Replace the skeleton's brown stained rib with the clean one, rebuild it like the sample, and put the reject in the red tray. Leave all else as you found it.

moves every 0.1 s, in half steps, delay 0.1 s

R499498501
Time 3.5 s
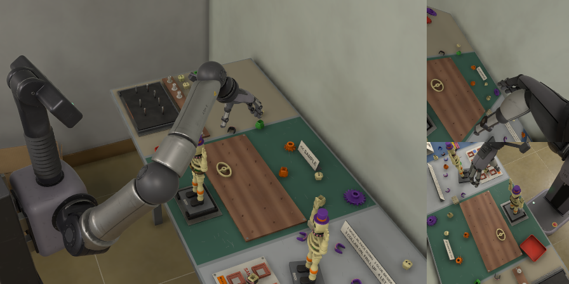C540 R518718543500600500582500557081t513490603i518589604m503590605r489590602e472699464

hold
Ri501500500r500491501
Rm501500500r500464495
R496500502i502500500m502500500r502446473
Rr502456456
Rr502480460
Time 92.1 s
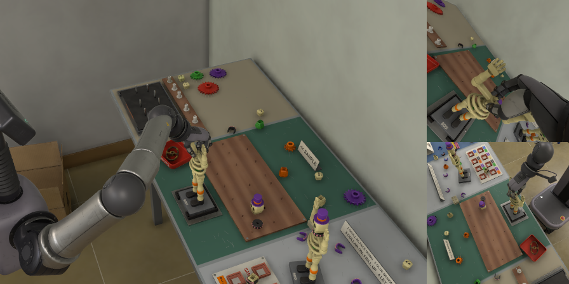C540 R490752546504600504588495548011t513527604i520551605m506550605r492536547e455703458

hold
hold
R499500501
hold
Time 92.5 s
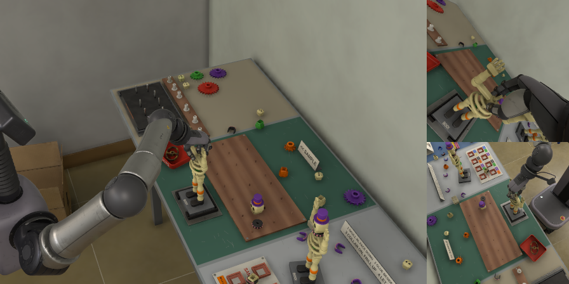C540 R490754545504600504588495548011t513527604i520551605m506550605r492536547e456704458

hold
hold
Rt500504499i500498499m500498499
Rt500501500i500499500m500499500
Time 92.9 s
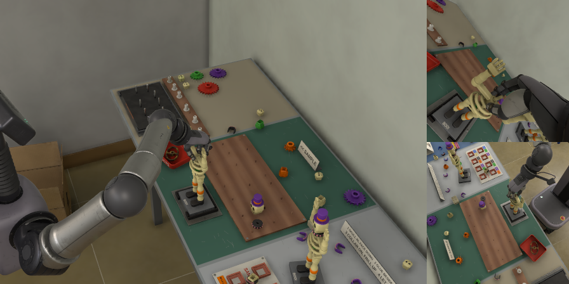C540 R490755546504600504588495548011t513527604i520551605m506550605r492536547e456704458

Rt500499500i500502500m500502500
Rt500497500i500503500m500503500
Rt500496500i500504500m500504500
hold
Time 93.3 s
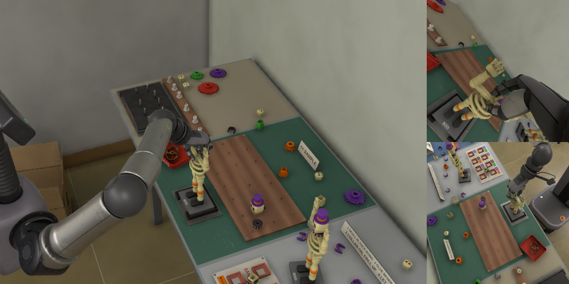C540 R490755546504600504588495548016t513524604i520553605m506552605r492536547e456704458

Rt500499500i500503500m500504500r500499503
Rt500499500r500498505
Rr500498506
Ri500501500r500499505
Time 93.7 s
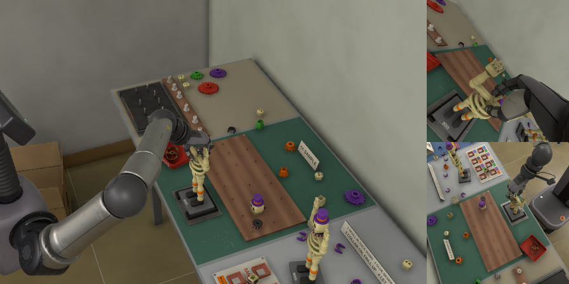C540 R490755546504600504588495548022t513522604i520557605m506556605r492534550e456704458

R497492500r500500504
R497482500
R497462500
R497442500
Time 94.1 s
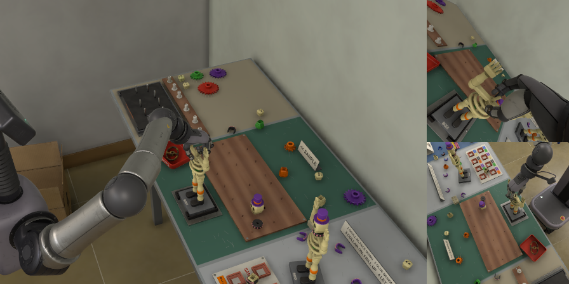C540 R490753545504600504588495548023t513522604i520557605m506557605r492534555e456703458

R500420500t500492500i500508500m500508500
R501406499
R519408490499502501500e493492505
R547424478e504504501
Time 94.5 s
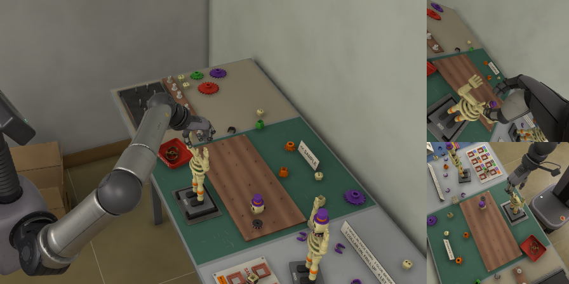C540 R491739545504600504588495548036t513515604i520564605m506564605r492534555e453701458

R580454462499504501500e517516496
R605484449499504501500e525526490
R614514441499504501500e533534487
R614542441497504500500e536540487
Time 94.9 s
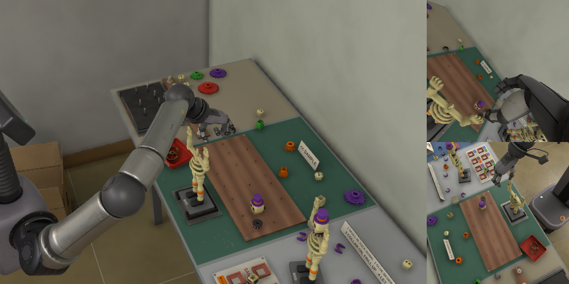C540 R505732538502600503589496546039t513514604i520565605m506565605r492534555e455703457

R607564446497504500500e536544487
R596584452497504500500e535546488
R583600459499504501500e535548488
R568614466499504501500e532548488
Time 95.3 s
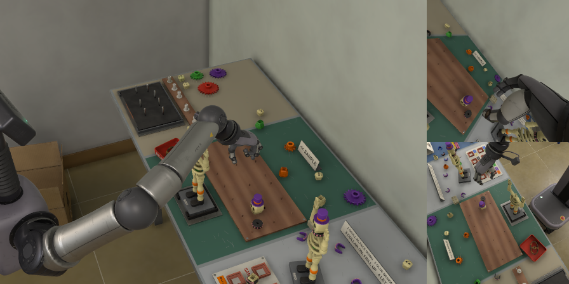C540 R524744529501600502590498544039t513514604i520565605m506565605r492534555e461710455

R551624476499504501500e528546490
R539630481497504500500e526546491
R526634486e525546496
R518636489500504500500
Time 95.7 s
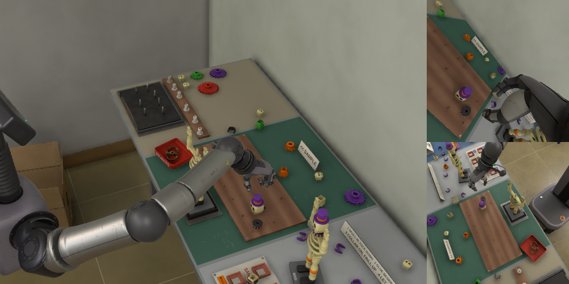C540 R533765525500600501591499542039t513514604i520565605m506565605r492534555e467718453

R510626495
R503604497500502500500
R500572500
R497540500
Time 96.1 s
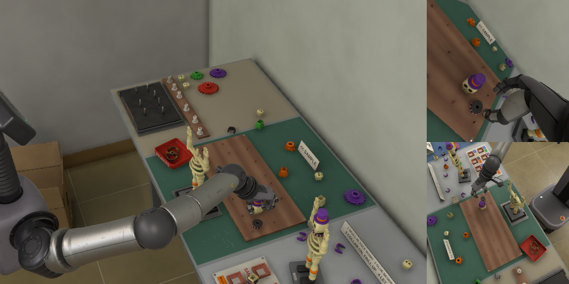C540 R535787523500600500591500541039t513514604i520565605m506565605r492534555e470725454

R497518500
R497506500
hold
hold
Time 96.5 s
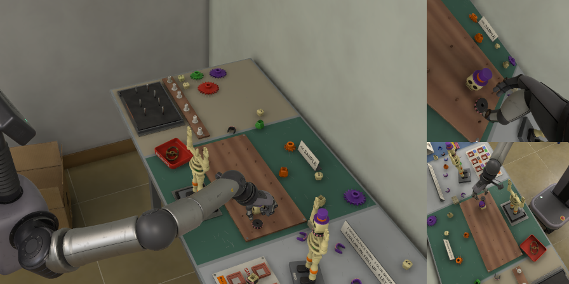C540 R535790523500600500591500541039t513514604i520565605m506565605r492534555e470727455

hold
R494520500
R493540499e507518501
R493548499
R496540499
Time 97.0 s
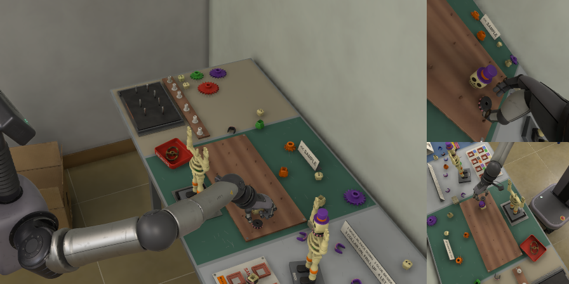C540 R535795523500600500591500541039t513514604i520565605m506565605r492534555e471728455

R497524500
hold
hold
Rt500505500i500496500m499496500
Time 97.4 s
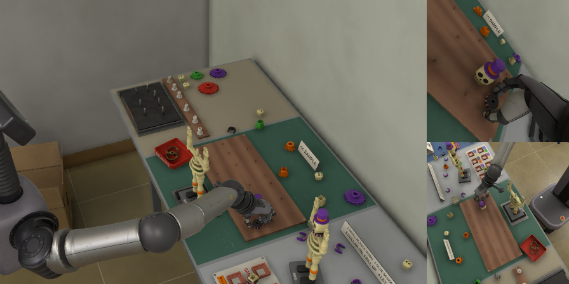C540 R534799523500600500591500541039t513514604i520565605m506565605r492534555e472730455

Ri500489500m499495500
Rt500505500i500490500m500495500
Rt500504500i500495500m500495500
Rt500504500i500498500m500495500
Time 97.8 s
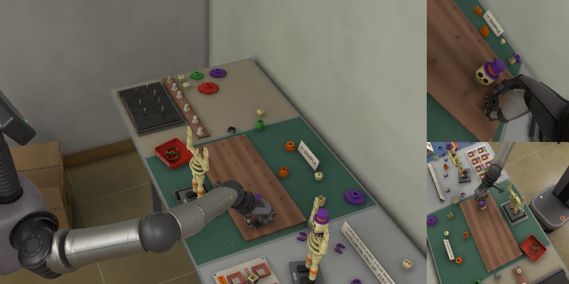C540 R535799523500600500591500541027t513518604i520556605m505560605r492534555e472730455

Rt500501500m500499500
Rt500504499i499496499m500499499r500500499
Rt501509498i499494498m500497498r500500497
R499494499
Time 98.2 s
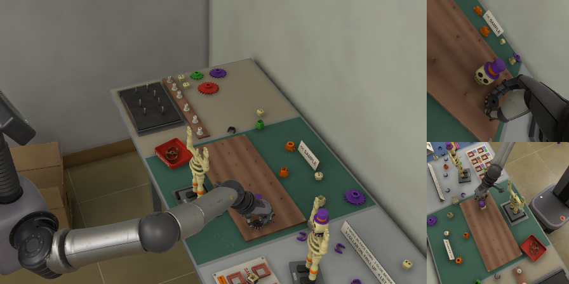C540 R534799523500600500591500541025t512519604i520556605m505558605r492534555e472730455

R499476499t501510498i499494499m500496499
R497452500r500500498
R497418503r500500498
R496390502r500500498
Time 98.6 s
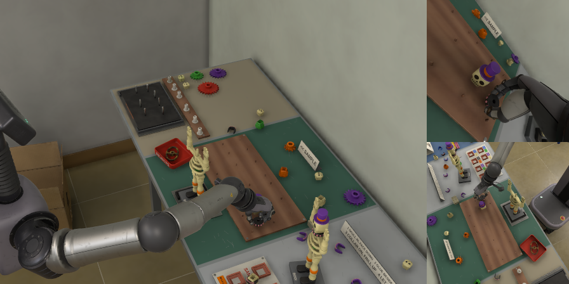C540 R535794523500600500591500541023t513520604i520555605m505557605r492534551e471729455

R493370505t501510498r500500498e484462488
R488364505i500494498m500496499r500501498e484462494
R482364508t501511498r500501498e482460500
R477364511i499493498r500501498e478456507
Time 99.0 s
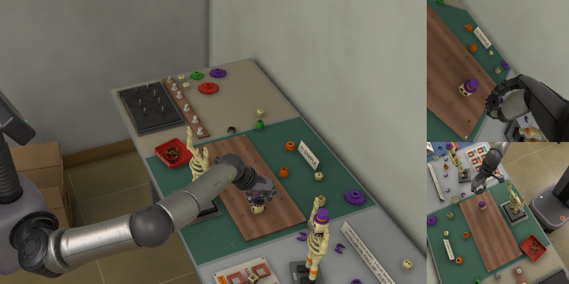C540 R534773524500600500591500541023t512520604i520555605m505557605r492535549e468722453

R466366517e477456511
R456370522t501512497r500501499
R444380530
R431388535m500495498
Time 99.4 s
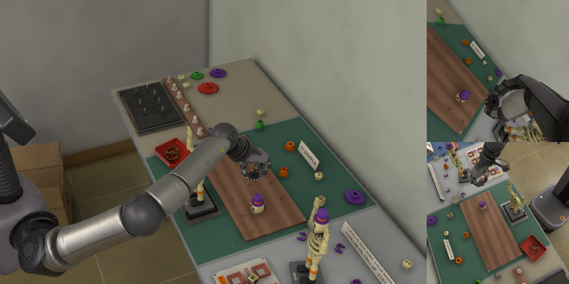C540 R528750527500600500591500541023t512520604i520555605m505557605r492536547e464715454

R417402544t502512497
R404416551
R393438557t502513497i499492498e465462525
R387456560e467466524
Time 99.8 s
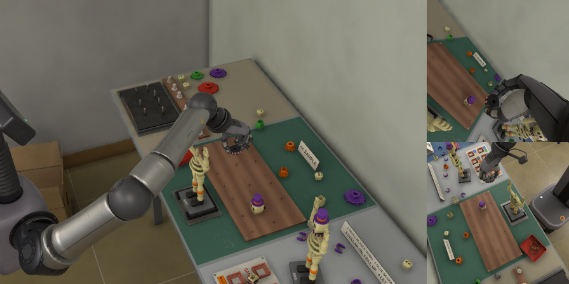C540 R514734534500600500591499541023t513520604i520555605m505557605r492536547e458706458

R389480559e470472524
R398502554e473476521
R421530540e484486512
R450552525e496496504
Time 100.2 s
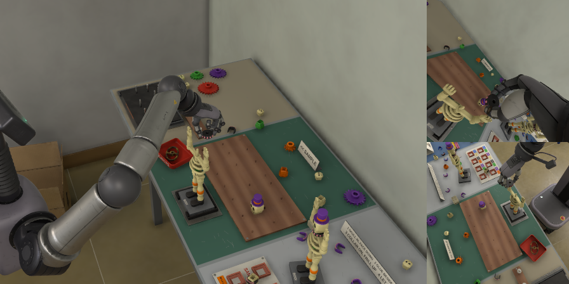C540 R495731544501600500591499541023t513520604i520555605m505557605r492536547e452701462

R475564513499500501500e507504498
R490562505
R496544502
R497526500
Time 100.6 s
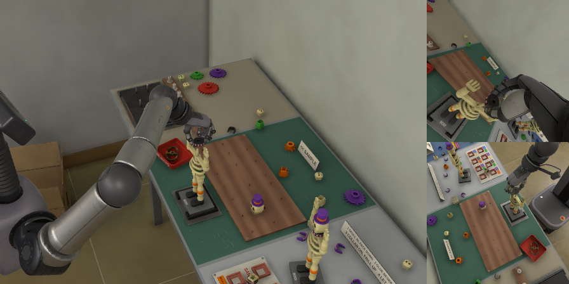C540 R491741546500600500591500541023t513520604i520555605m505557605r492536547e452701462

hold
R499504501
hold
R499500501
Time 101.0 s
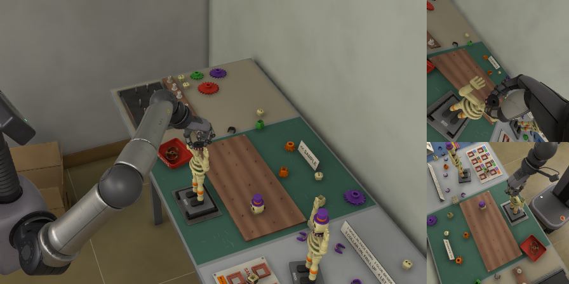C540 R491744546500600500591500541023t513520604i520555605m505557605r492536547e453701462

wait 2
R496502499503500500500
R494506500504500501500
R494510500
R496516502
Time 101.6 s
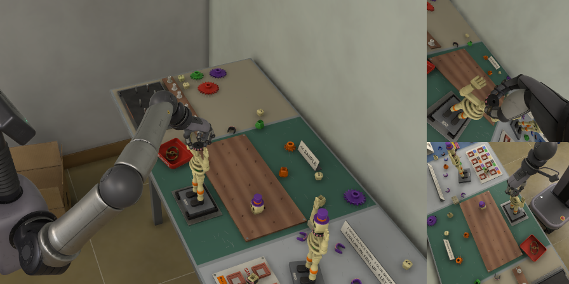C540 R491745546500600501591500541023t513520604i520555605m505557605r492536547e453701462

R497528500
R497536500
R497530500
R499520501
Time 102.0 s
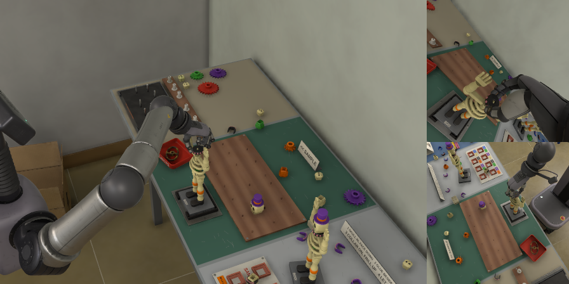C540 R490749546499600502591500541023t513520604i520555605m505557605r492536547e454702461

R499510501
hold
hold
hold
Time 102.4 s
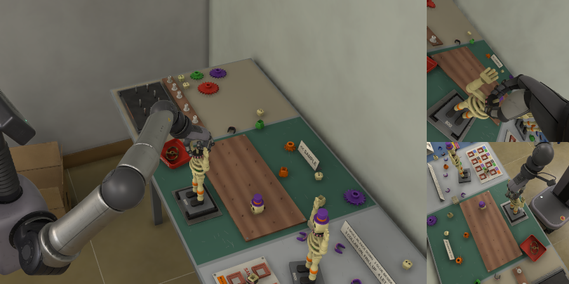C540 R490752546499600502591500541023t513520604i520555605m505557605r492536547e454702461

Rt501510497i499494498m500497499
Rt500503500i500498500m500499500
Rt500499500i500501500m500501500
Rt500498500i500502500m500502500
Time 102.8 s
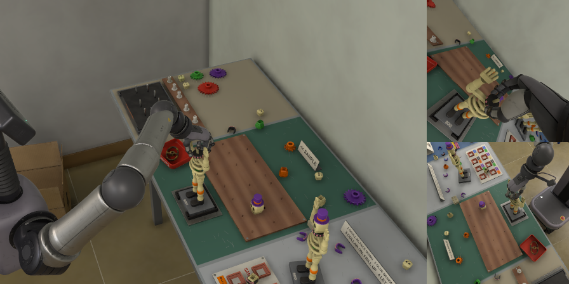C540 R490752546499600502591500541024t513519604i520555606m506557605r492536547e454702461

Rt500497500i500503500m500503500
Rt500496500i500504500m500504500
Ri500507500m500504500r500499504
Rt500499500r500498505
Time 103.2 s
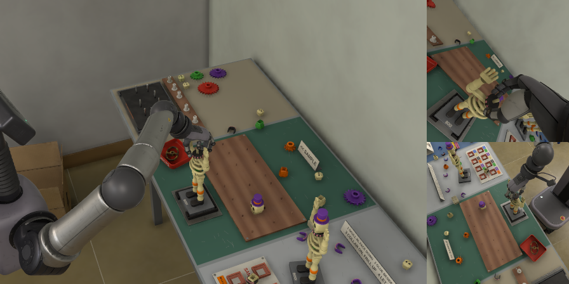C540 R490752546499600502591500541031t512516604i520559606m506561605r492536547e454702461

Rr500498506
Rm500501500r500499504
R497494500r500500503
R497470500r500500502
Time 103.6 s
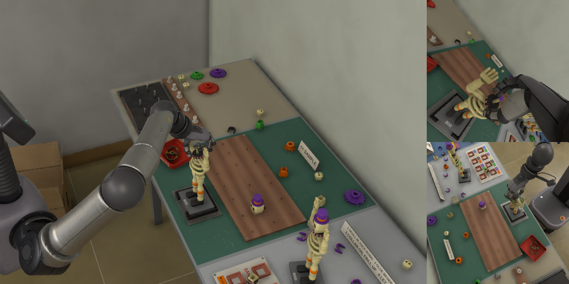C540 R490752546499600502591500541035t512515604i520564606m506563605r492534554e454702461

R499442501i500499500m500499500e493494499
R506418500e490492502
R517412496e492494506
R548428489e502502510
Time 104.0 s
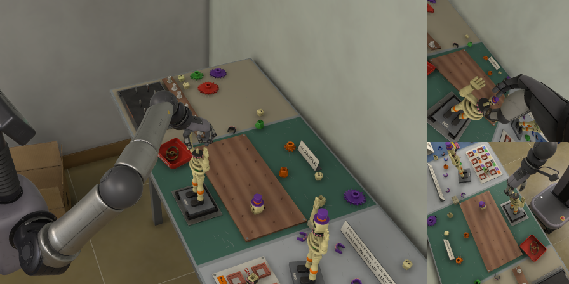C540 R491742546499600502591500541035t512516604i520563606m506562605r492534555e453701461

R580454483e515516513
R608486478e526530516
R620512476499502499500e534538519
R620536476e538544521
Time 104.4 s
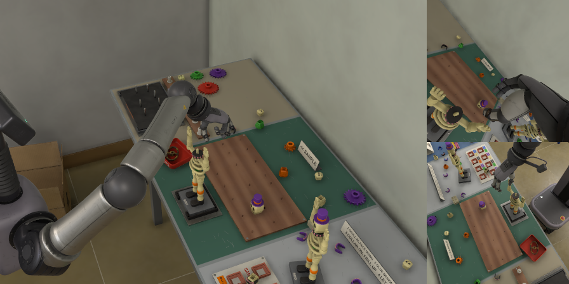C540 R505735543499600501591500541035t512516604i520563606m506562605r492534555e455703463

R614554478e538550521
R599574479
R585590482
R569606486
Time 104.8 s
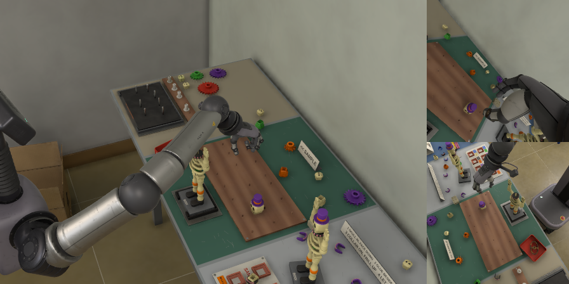C540 R525745540499600501592501540034t512516604i520563606m506562605r492534555e461711467

R553616489499500499500
R536622492
R522620496499500499500e524548494
R510604498
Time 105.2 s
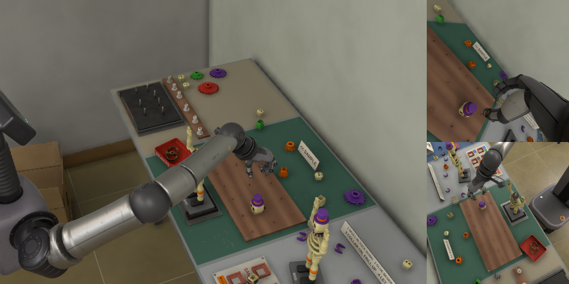C540 R534765538499600500592501540034t512516604i520563606m506562605r492534555e466720468

R503580500
R500550500
R497526500
R497510500
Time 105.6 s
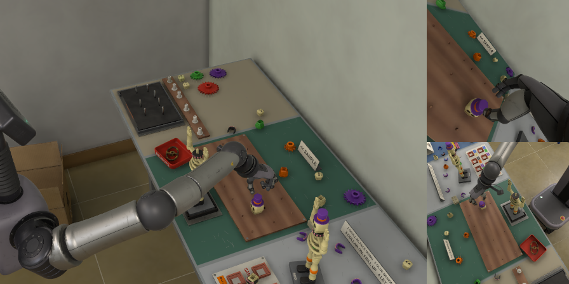C540 R536779537500600500592500540034t512516604i520563606m506562605r492534555e469726468

R497504500
hold
hold
hold
